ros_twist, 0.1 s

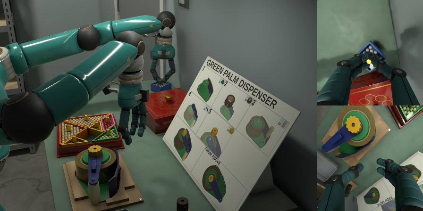R 540 -181 132, -1 -1 -100, 46 89 -1, 30, tips 0 -24 145, 12 23 147, -12 23 147. L 671 368 73, -8 0 -100, 99 -13 -8, 3, tips 0 11 146, 12 -8 147, -12 -8 147. Base. Camera 535 -1021 603, 8 90 -42, 100 -9 -1

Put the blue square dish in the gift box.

right_twist: {linear: {x: 0.000, y: 0.000, z: 0.000}, angular: {x: 0.00, y: 0.00, z: 0.00}}
right_gripper: {position: 0.031}
right_thumb: {thumb_x: 0.000, thumb_y: 0.000, thumb_z: 0.000}
right_index: {index_x: 0.000, index_y: 0.000, index_z: 0.000}
right_middle: {middle_x: 0.000, middle_y: 0.000, middle_z: 0.000}
left_twist: {linear: {x: -0.046, y: -0.063, z: 0.107}, angular: {x: 0.03, y: 0.01, z: 0.03}}
left_gripper: {position: 0.000}
left_thumb: {thumb_x: 0.000, thumb_y: 0.000, thumb_z: 0.000}
left_index: {index_x: 0.000, index_y: 0.000, index_z: 0.000}
left_middle: {middle_x: 0.000, middle_y: 0.000, middle_z: 0.000}
cmd_vel: {linear: {x: 0.000, y: 0.000}, angular: {z: 0.00}}
